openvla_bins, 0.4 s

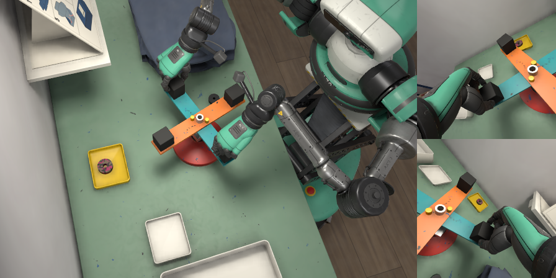R -97 -158 1341, -5 42 90, -81 51 -28, 21, tips 14 22 124, 14 70 125, 6 45 63, -10 42 56, -22 42 51. L 48 24 1262, -5 42 91, 81 -51 28, 21, tips 15 -22 124, 15 -70 125, 7 -45 63, -10 -43 56, -22 -42 51. Camera 1369, 5 -42 -91

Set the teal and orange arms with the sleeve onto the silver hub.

129 123 137 128 128 127 14 128 128 128 128 128 128 128 128 128 128 128 128 128 128 128 129 123 137 128 128 128 14 128 128 128 128 128 128 128 128 128 128 128 128 128 128 128
